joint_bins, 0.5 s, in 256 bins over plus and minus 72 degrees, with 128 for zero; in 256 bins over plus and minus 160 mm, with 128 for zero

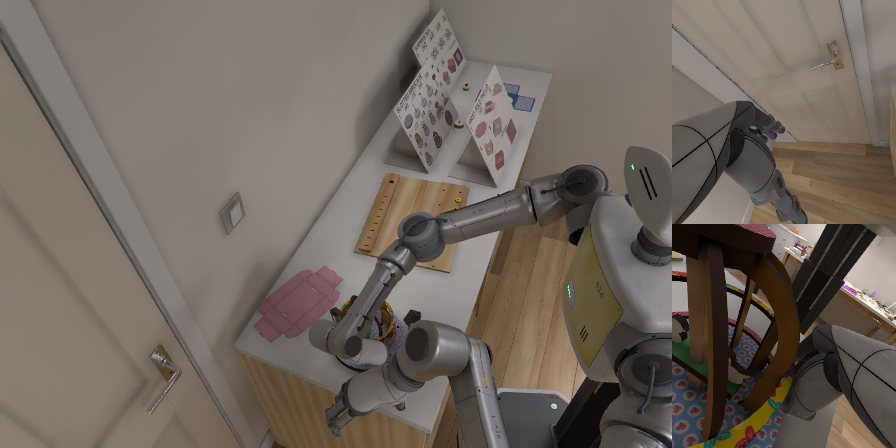R joints 67 14 -76 61 103 -102 -115, 563 -41 40, -5 -14 -99, -100 5 4, 9, tips 16 35 134, 26 60 135, 6 60 135, -11 47 60. L joints 70 72 -50 137 65 -101 92, 569 251 414, 0 0 -100, -96 -29 0, 104, tips 9 10 133, 25 -112 135, 6 -113 135, -11 -113 131. Torso joints 802. Base. Camera 531 625 1310, 11 -68 -73, -99 -8 -7

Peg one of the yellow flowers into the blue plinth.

128 128 128 128 128 128 128 31 129 112 133 130 136 131 128 138 132 128 128 128 128 128 128 128 128 128 128 255 128 128 128 128 128 128 128 128 128 128 128 128 128 128 128 128
